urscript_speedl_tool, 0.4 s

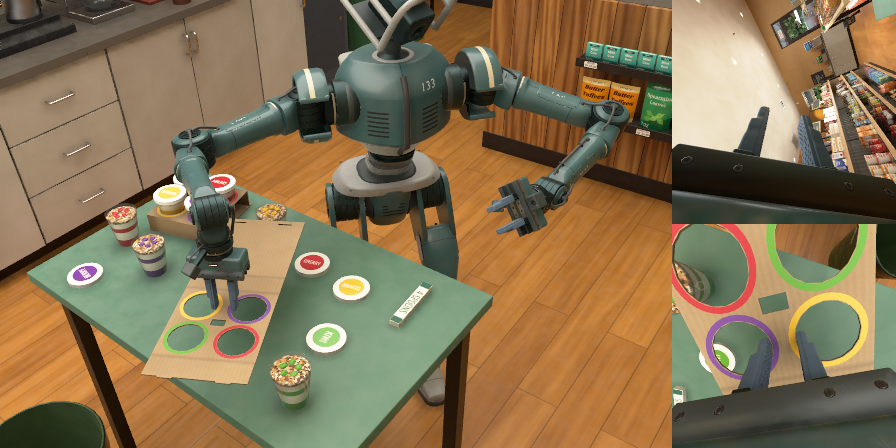R -277 892 995, -2 100 -9, -99 0 17, 30. L 274 781 1080, -67 -21 -71, 36 74 -57, 35. Base. Camera 1048, -4 58 81, 100 6 0

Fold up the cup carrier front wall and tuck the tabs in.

speedl(in_tool([0.012, -0.084, -0.051, 0.01, 0.00, -0.23]), a=5) # right
rq_move(199) # right
speedl(in_tool([-0.013, 0.014, -0.009, -0.24, -0.60, -0.18]), a=5) # left
rq_move(173) # left
set_base([0.000, 0.000, 0.000])
